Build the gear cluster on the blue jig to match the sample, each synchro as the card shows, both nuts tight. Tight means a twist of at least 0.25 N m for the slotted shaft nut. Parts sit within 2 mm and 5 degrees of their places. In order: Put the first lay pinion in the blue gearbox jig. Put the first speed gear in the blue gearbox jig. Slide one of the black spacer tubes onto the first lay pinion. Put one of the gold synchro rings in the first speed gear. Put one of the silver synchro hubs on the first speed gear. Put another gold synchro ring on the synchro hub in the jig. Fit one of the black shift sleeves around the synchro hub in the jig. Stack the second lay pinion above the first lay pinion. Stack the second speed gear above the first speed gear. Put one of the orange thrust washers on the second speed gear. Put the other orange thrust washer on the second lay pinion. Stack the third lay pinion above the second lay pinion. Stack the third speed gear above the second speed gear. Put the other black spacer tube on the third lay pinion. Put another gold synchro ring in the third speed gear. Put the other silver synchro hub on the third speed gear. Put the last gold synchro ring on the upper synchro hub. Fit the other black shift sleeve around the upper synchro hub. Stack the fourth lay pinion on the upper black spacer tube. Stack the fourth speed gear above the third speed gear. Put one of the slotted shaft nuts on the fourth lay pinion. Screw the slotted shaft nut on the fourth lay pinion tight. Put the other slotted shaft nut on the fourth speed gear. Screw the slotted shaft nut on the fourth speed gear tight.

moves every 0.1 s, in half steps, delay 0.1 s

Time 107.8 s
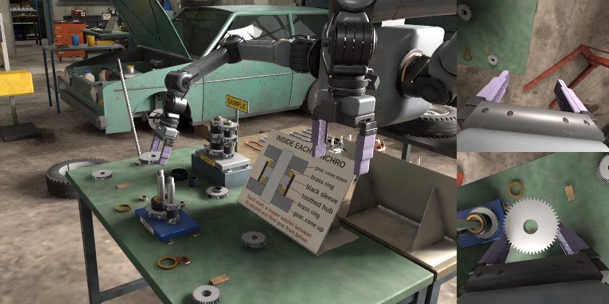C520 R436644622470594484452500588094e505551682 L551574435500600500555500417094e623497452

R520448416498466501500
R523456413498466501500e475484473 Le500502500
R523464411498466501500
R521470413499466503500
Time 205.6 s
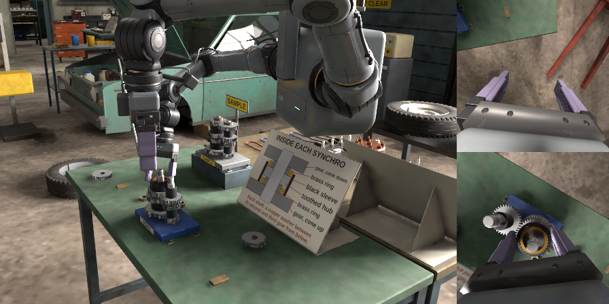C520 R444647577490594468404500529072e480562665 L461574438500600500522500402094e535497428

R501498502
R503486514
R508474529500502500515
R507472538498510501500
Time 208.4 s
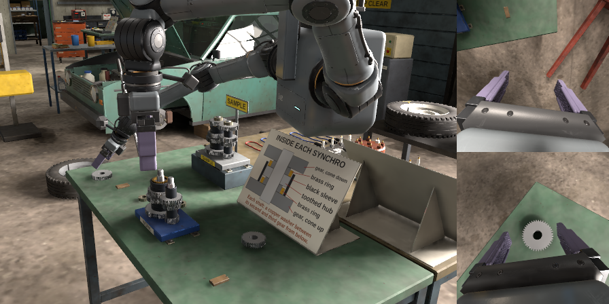C520 R369666668439578515523500597094e478576658 L461574438500600500522500402094e535497428

R496512501
R500506500
hold
hold
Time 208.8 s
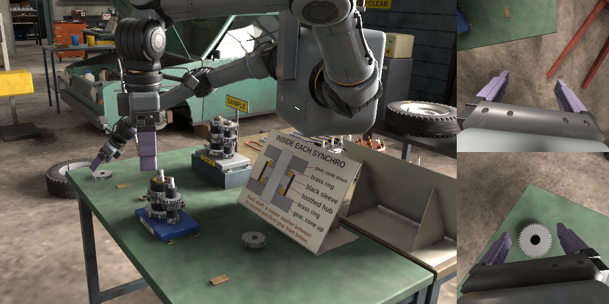C520 R368669670439577519529500596094e476579654 L461574438500600500522500402094e535497428

hold
R499512498
R499526498
R501534497
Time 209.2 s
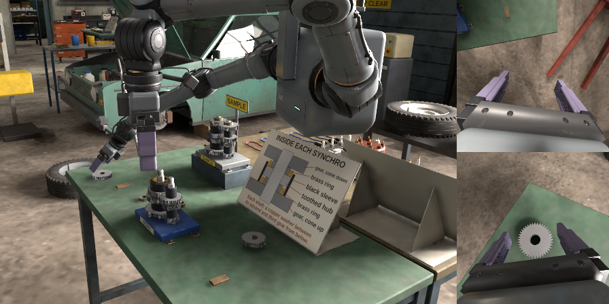C520 R368671670439577519529500596094e476579653 L461574438500600500522500402094e535497428

R502536499
R500528500
R500520500
R500510500
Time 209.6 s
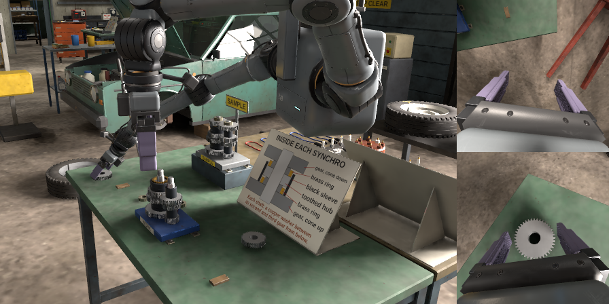C520 R368678669439577519529500596094e474585646 L461574438500600500522500402094e535497428

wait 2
R500500500500500500460
R500500500500500500460
R500500500500500500460
hold
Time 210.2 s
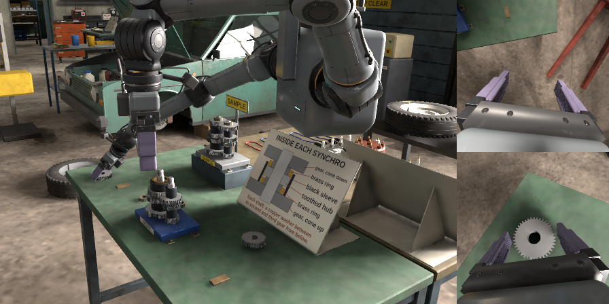C520 R368679670439577519529500596093e474586645 L461574438500600500522500402094e535497428

R500500500500500500460
R500500500500500500490
R500500500500500500490
R500500500500500500490
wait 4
R500480500
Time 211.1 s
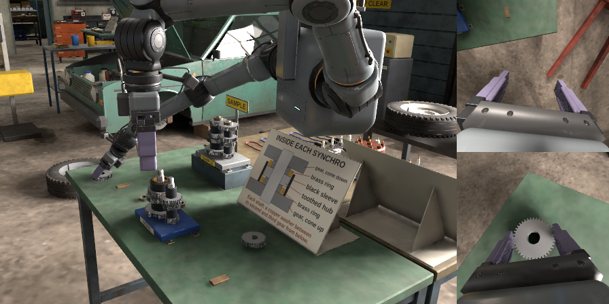C520 R368679670439577519529500596078e474586645 L461574438500600500522500402094e535497428

R500458500500498500500
R496446500501490502500
R500448494501480502500
R516454473500472500500
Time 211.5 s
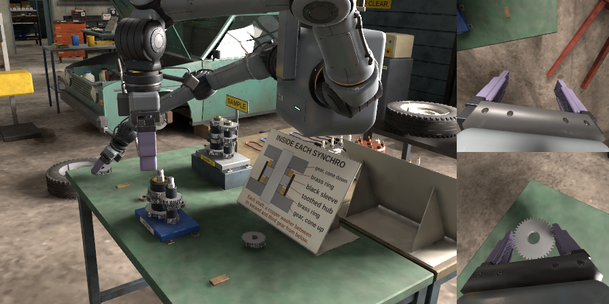C520 R368671669438577516524500597078e476581652 L461574438500600500522500402094e535497428

R531458457500466500500
R542456440498462501500e543452565
R550452428498460501500e541452559
R556450420498460501500
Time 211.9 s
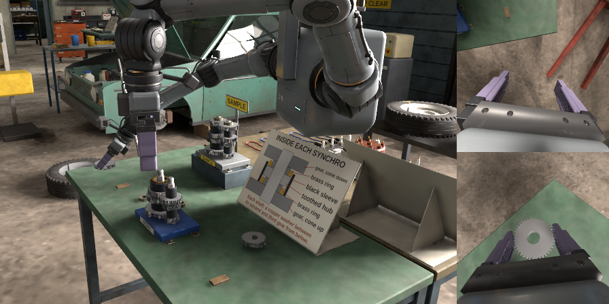C520 R378661656436577497494500600078e486569669 L461574438500600500522500402094e535497428

R559450418500462500500
R559452418500462500500
R559452417498462501500
R561452416498460501500
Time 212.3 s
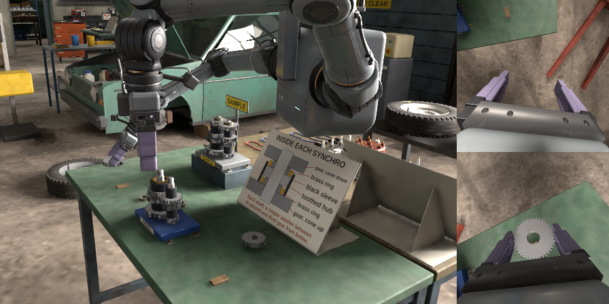C520 R391651638440577479466500594078e495562678 L461574438500600500522500402094e535497428

R561454418498460501500
R561456418498462501500
R563456415501462502500
R564458414501460502500
